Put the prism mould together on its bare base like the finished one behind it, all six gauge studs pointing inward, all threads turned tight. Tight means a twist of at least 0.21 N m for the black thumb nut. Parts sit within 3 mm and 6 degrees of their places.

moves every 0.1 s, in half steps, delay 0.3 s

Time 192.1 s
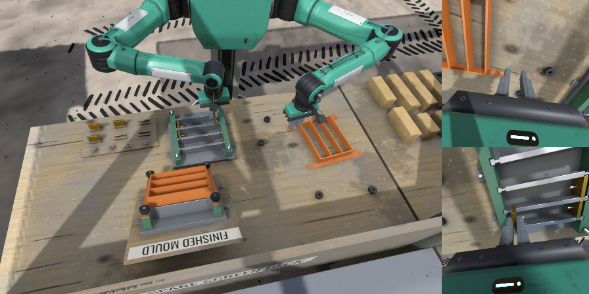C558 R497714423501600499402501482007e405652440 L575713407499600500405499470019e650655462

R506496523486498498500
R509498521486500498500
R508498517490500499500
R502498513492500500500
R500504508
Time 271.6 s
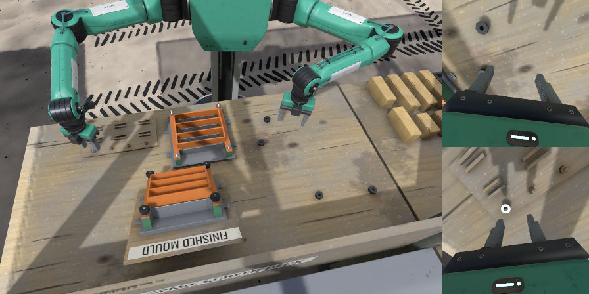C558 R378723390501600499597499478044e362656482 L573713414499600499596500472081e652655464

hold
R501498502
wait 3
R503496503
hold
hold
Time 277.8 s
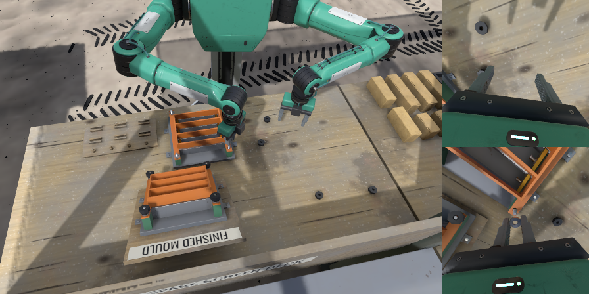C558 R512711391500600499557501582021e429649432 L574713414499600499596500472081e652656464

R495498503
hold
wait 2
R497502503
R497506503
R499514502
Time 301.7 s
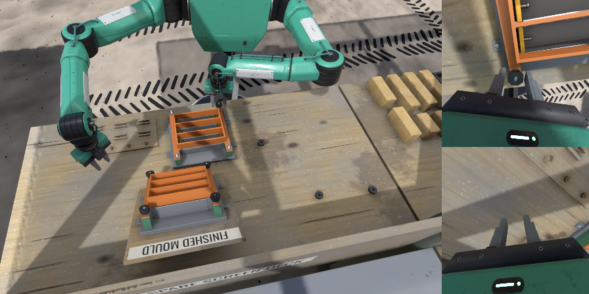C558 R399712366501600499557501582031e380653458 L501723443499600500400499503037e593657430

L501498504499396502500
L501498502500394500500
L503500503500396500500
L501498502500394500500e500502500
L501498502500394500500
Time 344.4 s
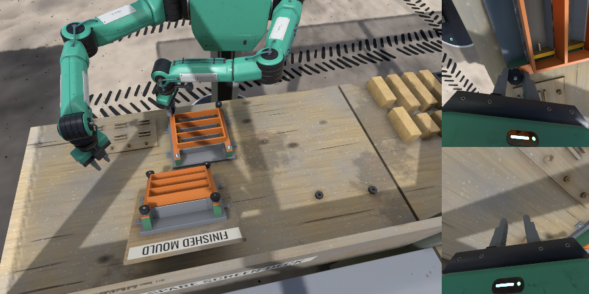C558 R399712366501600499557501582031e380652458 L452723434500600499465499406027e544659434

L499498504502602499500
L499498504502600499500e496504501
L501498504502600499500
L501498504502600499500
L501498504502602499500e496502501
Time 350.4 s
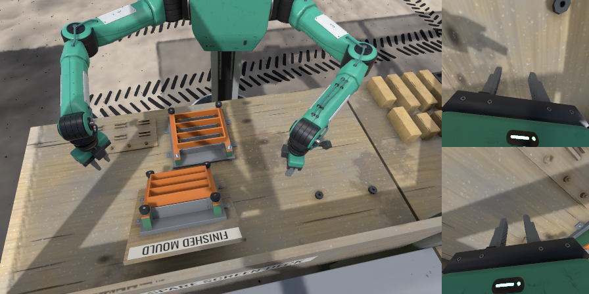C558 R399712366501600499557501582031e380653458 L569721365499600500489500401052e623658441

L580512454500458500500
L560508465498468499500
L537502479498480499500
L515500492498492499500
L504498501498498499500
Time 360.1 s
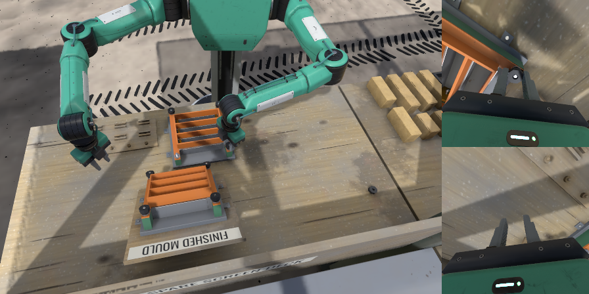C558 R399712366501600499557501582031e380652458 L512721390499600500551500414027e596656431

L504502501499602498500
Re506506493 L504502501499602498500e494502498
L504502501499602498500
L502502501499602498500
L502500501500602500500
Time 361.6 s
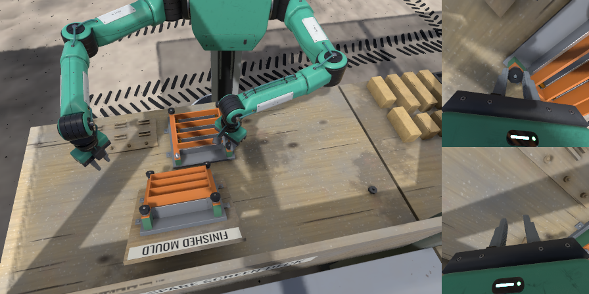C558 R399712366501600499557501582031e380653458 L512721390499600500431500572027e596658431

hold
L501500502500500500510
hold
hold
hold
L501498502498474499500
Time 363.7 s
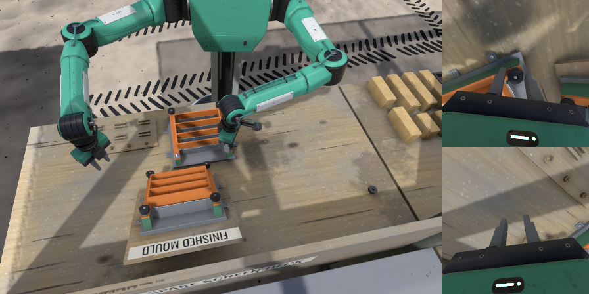C558 R399712366501600499557501582031e380652458 L512721390500600499471499404037e595657431

L504496501500394500500e496496501
L503498503500396500500
L501496502498396499500
L501496502498396501500e498494499
L501500502499394502500
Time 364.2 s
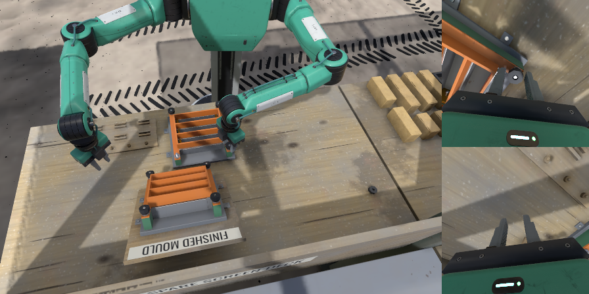C558 R399712366501600499557501582031e380653458 L512722390500600500566500425037e595656431

L501498502499394502500
L501500502500408500500e492502498
L502498501500428500500
L501498502499450502500
L503498503499470502500
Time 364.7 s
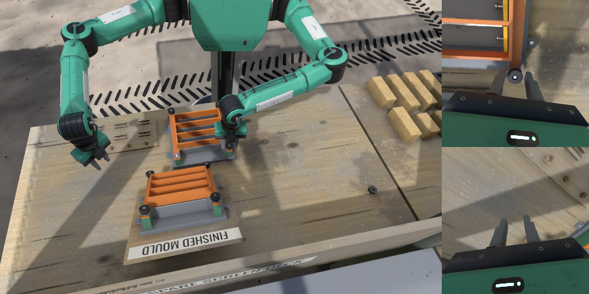C558 R399712366501600499557501582031e380652458 L512721390500600499599500516037e595655431

L504498501500486500500
L501498502
hold
L501498502500502500463
hold
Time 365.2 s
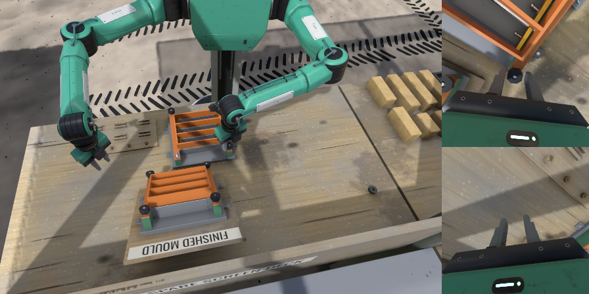C558 R399712366501600499557501582031e380652458 L512721390500600500583500556037e595655431

hold
hold
L503498503500506500500
L503498503500542500500e496498501
L503498503500582500500
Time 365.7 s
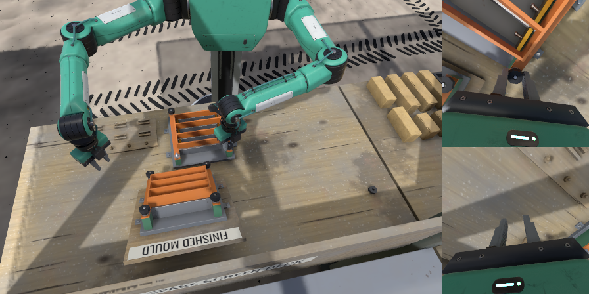C558 R399712366501600499557501582031e380652458 L512721390500600500583500555027e595655431

L503498503500600500500
L503498503500602500500e497504497
L503498503500602500500
L503498503500602500500
L501498502501604498500e494506500
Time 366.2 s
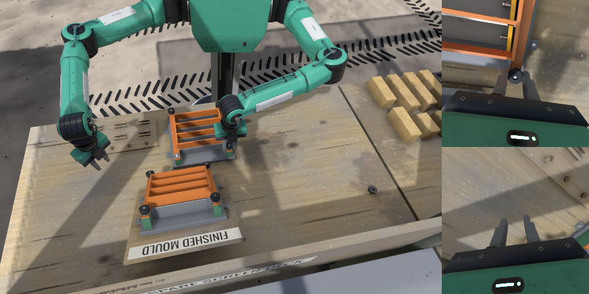C558 R399712366501600499557501582031e380653458 L512722390500600499600500507027e595656431

L501498502501602498500
L501498502501600498500e492506498
L503498503501602498500
L503498503501604498500e492504498
L501498502501602498500
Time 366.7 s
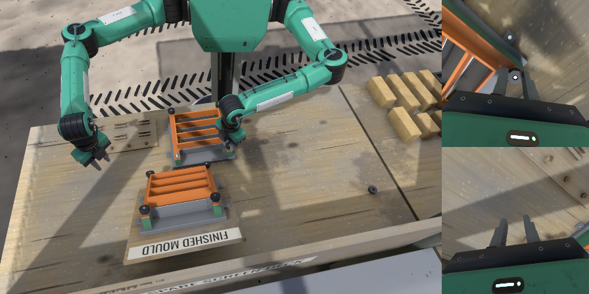C558 R399712366500600499557501582031e380653458 L512722390499600499561500421027e595656431

Re508502494 L501498502501600498500e492502498
L501498502501602498500
L501498502501604498500e494502498
Re507504491 L501498502501604498500
L501498502501602498500e490504497
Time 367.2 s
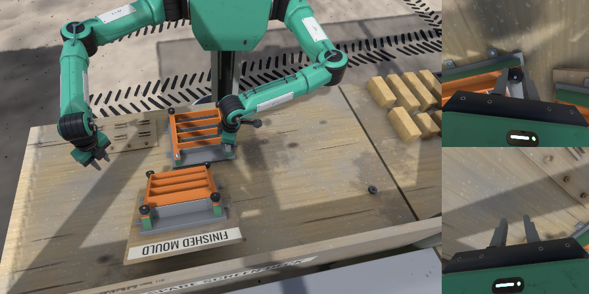C558 R399712366501600499557501582031e380652458 L512722390499600499477499403027e596657431

Re507512491 L501498502501602498500
L501498502501602498500e494502498
Re506510493 L501498502501602498500
L501498502501602498500e494500498
Re506508493 L501498502499602498500
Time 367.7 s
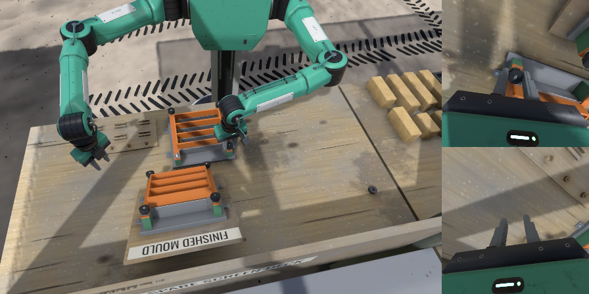C558 R399712366500600499557501582031e380651458 L512722390499600499406499465027e596658431

Re506508493 L501498502499600498500e494498498
L501498502501596498500
L501498502501558498500
L503498503498520499500
L503498503498504499500
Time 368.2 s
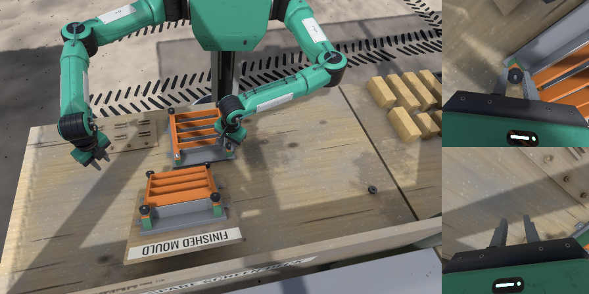C558 R399712366501600499557501582031e380652458 L512722390499600499425500566027e595658431

hold
L501498502498500499510
hold
hold
hold
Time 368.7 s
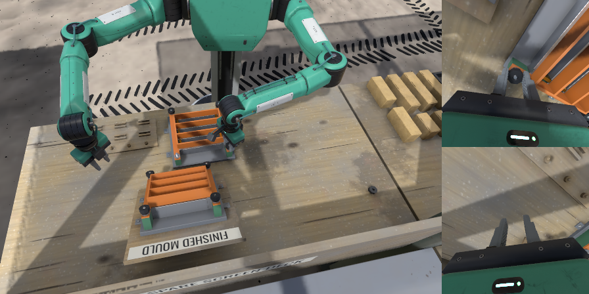C558 R399712366501600499557501582031e380652458 L512722390499600500445500583027e596659431

L502498501500492500500
Re506504493 L503498503500454500500e494496498
L503498503500414500500
L502498501500398500500
Re506506493 L502498501499396502500e494500498
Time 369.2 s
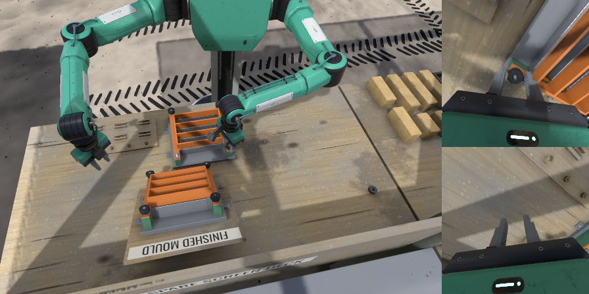C558 R399712366501600499557501582031e380652458 L512722390500600499443501582037e595659431

L501498502499396502500
L503498503500396500500
L503498503500394500500
Re508502494 L502498501498396499500e494494498
L501498502500396500500
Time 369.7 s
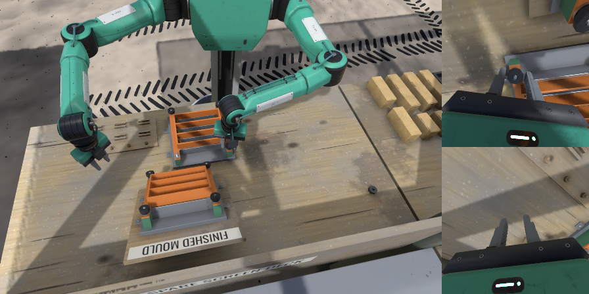C558 R399712366501600499557501582031e380653458 L512722390499600499400499504037e595658431

L501496502499394502500e494496498
L504496501499396502500
L503500503500396500500
L501500502500396500500e492502498
Re505504495 L501498502500396500500
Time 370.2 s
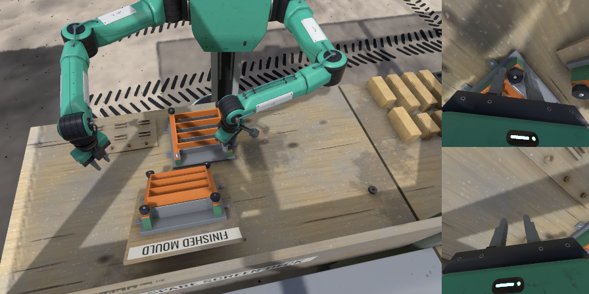C558 R399712366501600499557501582031e380652458 L512722390500600499444499417037e595657431

L503498503500396500500e496496501
Re506506493 L503498503500396500500
L501494502498396499500
L501498502498396501500
L501504502499396502500
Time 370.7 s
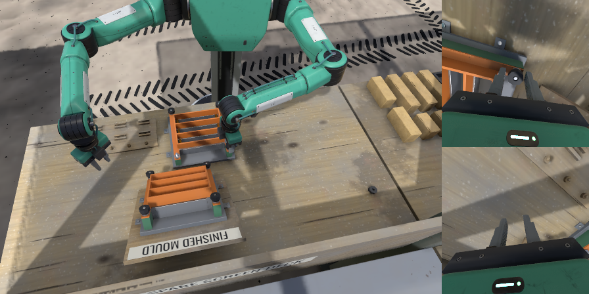C558 R399713366500600499557501582031e380654458 L512722390500600500540500409037e595657431

L502498501499394502500
L501498502500394500500
L501496502500398500500e494494500
L501496502499416502500
L501496502499440502500
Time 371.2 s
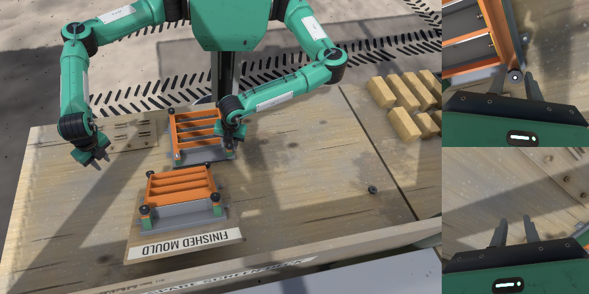C558 R399712366501600499557501582031e380652458 L512722390500600499599500485037e595655431

L504498501500462500500
L503500503500480500500
hold
L501498502498498499500
hold
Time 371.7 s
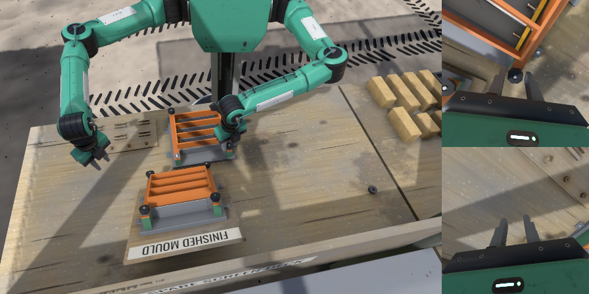C558 R399712366501600499557501582031e380653458 L512722390500600500585500552037e595655431

L501498502500500500463
hold
hold
hold
L503498503500524500500
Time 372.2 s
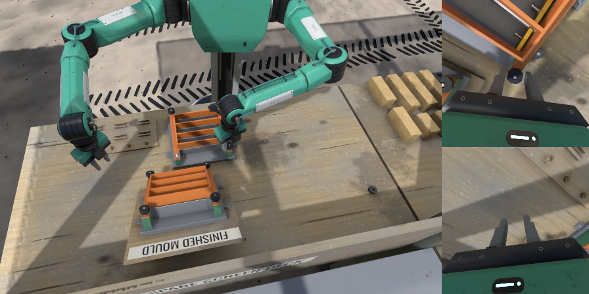C558 R399712366501600499557501582031e380653458 L512722390500600499583501555028e595654431

L503498503500566500500
L503498503500592500500e497504497
L504498501501602498500
L504498501501602498500
L504498501501600498500e492508498
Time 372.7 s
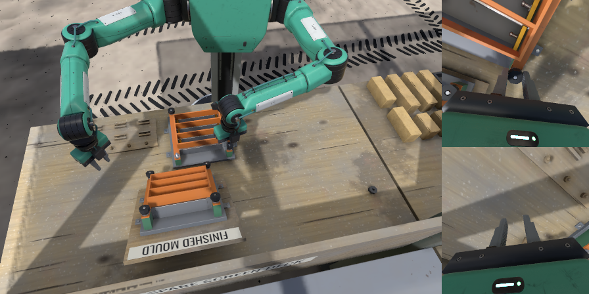C558 R399712366501600499557501582031e380653458 L512722390500600499594501535027e595655431

L504498501501600498500
L501498502501602498500e492502500
L501498502501602498500
L501498502501602498500e490506497
L501498502499602498500
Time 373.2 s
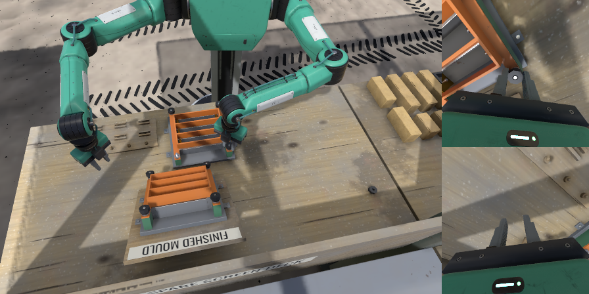C558 R399712366501600499557501582031e380652458 L512722390499600499581500441027e596656431

L501498502499604498500e490504497
L501498502499602498500
L501498502499602498500e492500500
L501498502501602498500
L501498502501602498500e494504498
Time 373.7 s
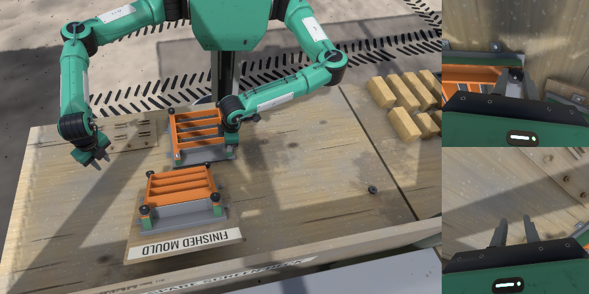C558 R399712366501600499557501582031e380652458 L512722390499600500496500400027e596657431

L501498502500602500500
L501498502500602500500
Re508506494 L501498502501602498500e494502498
L501498502501602498500
L501498502501602498500e492504498
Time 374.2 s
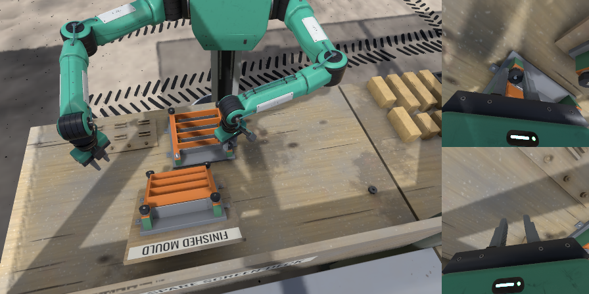C558 R399712366501600499557501582031e380651458 L512722390500600499415499448027e595658431

Re507504491 L501498502501602498500
L501498502501602498500e494502498
Re507510491 L501498502501602498500
L503498503501580498500e492500498
Re506506493 L503498503498536499500
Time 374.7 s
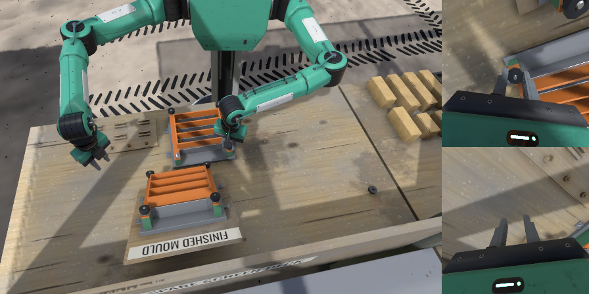C558 R399712366501600499557501582031e380651458 L512722390499600499409500542027e595659431

hold
hold
hold
L501498502500500500510
hold
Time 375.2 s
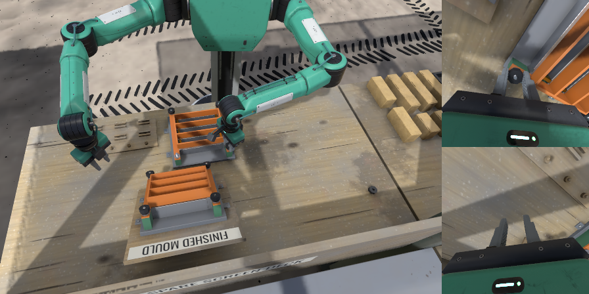C558 R399713366501600499557501582031e380652458 L512722390499600499445500583027e596659431

hold
hold
L502498501498476499500e492496498
L504498501498432499500
Re508500494 L503498503500404500500e496498499
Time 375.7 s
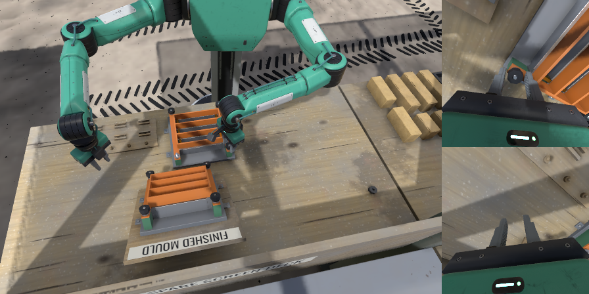C558 R399712366501600499557501582031e380652458 L512722390499600500445500583037e595659431

Re506512493 L503500503500396500500
L502496501500394500500
L499496502499394502500
L501500502499394502500
L504498501498394499500e494500498
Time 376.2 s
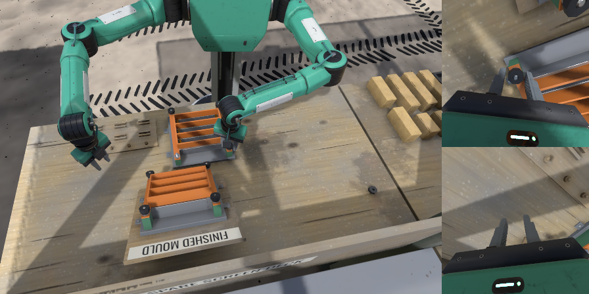C558 R399712366501600499557501582031e380652458 L512722390500600499403500525037e595658431

L503498503498396499500
Re508500494 L501498502499396502500e496496499
L501500502499394502500
L504496501500394500500
L503496503500396500500e492500498
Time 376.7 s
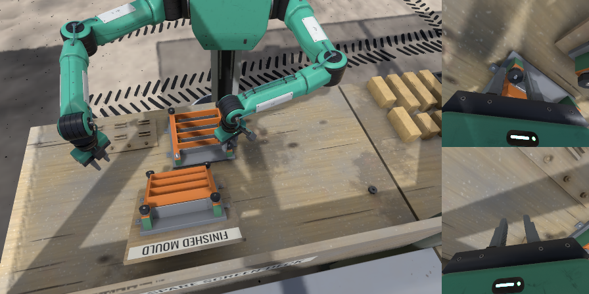C558 R399712366501600499557501582031e380651458 L512722390500600499428499431037e595658431

Re504512493 L501498504500396500500
L501498504499396502500
L501500502499396502500
L504500501500394500500e496500501
Re509498490 L504498501500396500500
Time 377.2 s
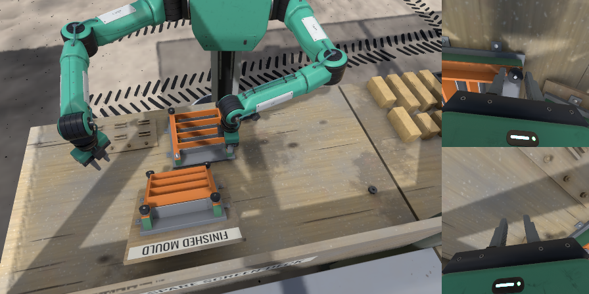C558 R399712366501600499557501582031e380652458 L512722390500600499521499402037e595656431

L501496502500396500500
L501494502498394501500
L501500502498394501500
L502498501499396502500e494500498
L501498502499406502500
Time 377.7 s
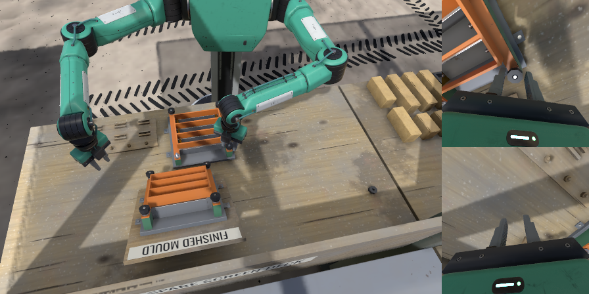C558 R399712366500600499557501582031e380652458 L512722390500600499594500466037e595655431

L501498502500426500500
L501498502500450500500
L501498502500472500500
L501498502500488500500
L501498502499496502500
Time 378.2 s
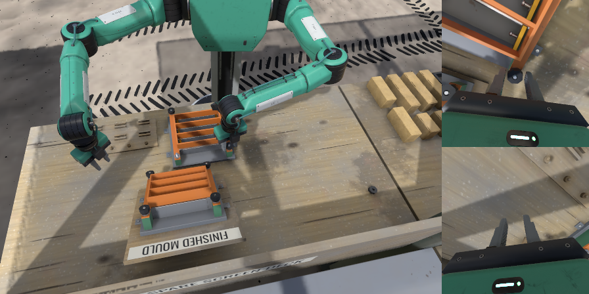C558 R399712366501600499557501582031e380652458 L512722390500600499588500547037e595655431

hold
hold
L501498502500500500463
hold
hold
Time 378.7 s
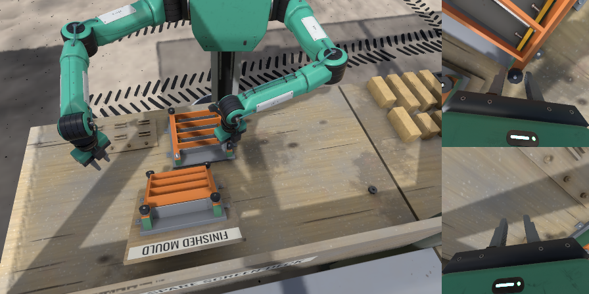C558 R399712366501600499557501582031e380652458 L512722390500600499583501555037e595655431

hold
L503498503500524500500e492498498
L503498503500564500500
L503498503500592500500
L503498503501600498500e492506498
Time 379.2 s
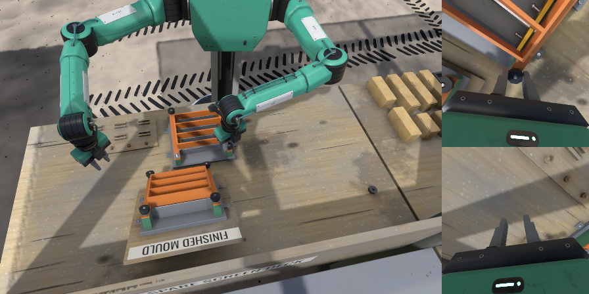C558 R399712366501600499557501582031e380652458 L512722390500600499584501554027e595655431

L503498503501600498500
L503498503501600498500e492504498
Re506510493 L504498501501600498500
L504498501501600498500e490504497
Re505508495 L502498501501600498500
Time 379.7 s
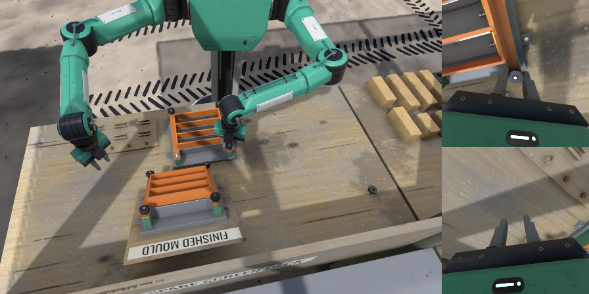C558 R399712366501600499557501582031e380651458 L512722390499600499595501470027e595656431

L501498502499600498500e490502497
Re505510495 L501498502499598498500
Re506512493 L501498502498600499500e494498498
L502498501500600500500
L502498501500600500500
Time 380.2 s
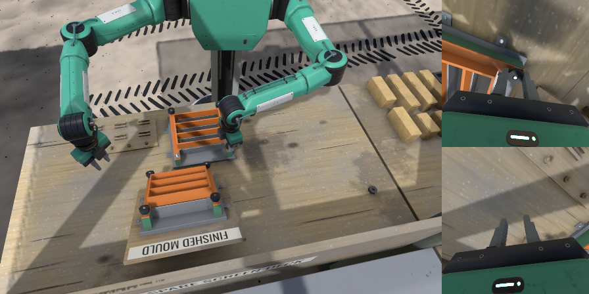C558 R399712366501600499557501582031e380652458 L512722390499600500530500405027e595657431

L501498502498598499500
L501498502498598499500
L501498502501600498500
L501498502499600498500
L501498502500600500500
